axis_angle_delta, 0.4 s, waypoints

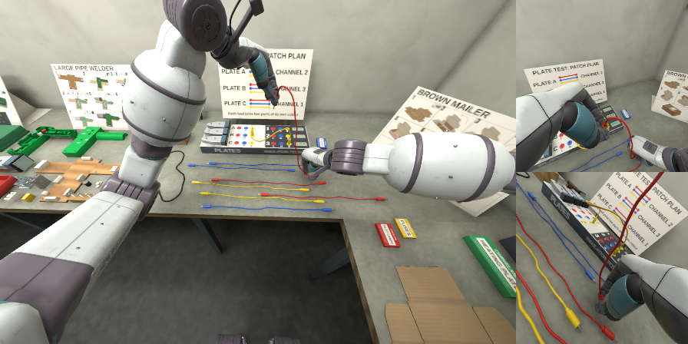R 661 -183 811, 7 -9 -99, 94 33 4, 0, tips 21 45 153, 24 72 155, 8 55 90. L 695 -22 1111, -10 -50 -86, -99 13 4, 0, tips 23 -45 153, 25 -71 155, 9 -56 78. Base. Camera 222 3 1353, 63 3 -78, 4 -100 0

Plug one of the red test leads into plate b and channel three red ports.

right position: 0.0 0.1 -0.1; thumb: 0.2 1.6 -0.5; index: 0.3 -1.4 -0.5; middle: 0.0 0.0 -0.6
left position: 0.0 0.0 0.0; rotation: 0.99 -0.03 0.10 0.4; thumb: 0.2 -1.6 -0.5; index: 0.2 1.5 -0.5; middle: 0.0 0.1 0.1
base: 0.0 0.0 0.0
